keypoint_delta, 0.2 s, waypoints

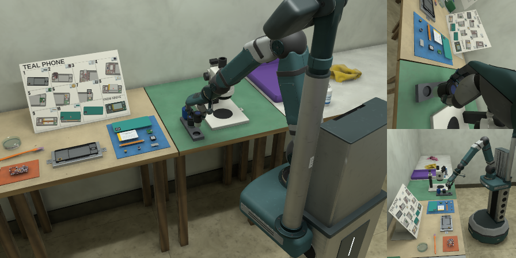R 1 841 1346, 11 95 30, -88 -5 48, 30, tips 15 24 124, 21 69 125, 4 69 125. Base. Camera 947, -1 56 83, 100 2 0

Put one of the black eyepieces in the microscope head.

R524454499472499520500493509t501515496i499490498m500494498 B500500500
